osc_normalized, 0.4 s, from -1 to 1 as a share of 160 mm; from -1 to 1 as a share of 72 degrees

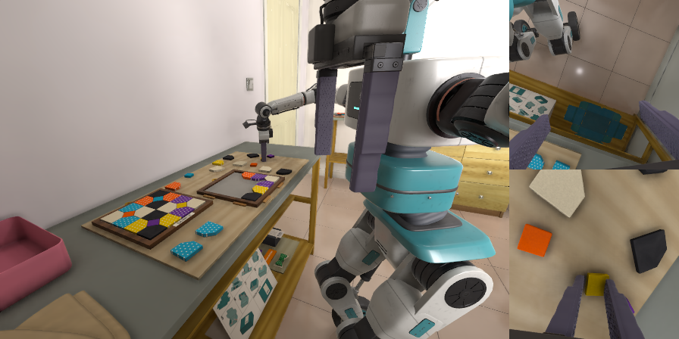R 371 -547 828, -1 -27 -96, -2 -96 27, 30. L 321 300 1081, 0 0 -100, 0 100 0, 128. Base. Camera 440 590 1180, -2 -94 -34, -100 3 -4

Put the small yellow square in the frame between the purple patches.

[0.002, 0.003, -0.005, 0.000, -0.004, -0.003, 0.85, 0.000, 0.000, 0.000, 0.000, 0.000, 0.000, -1.00, 0.000, 0.000, 0.000]
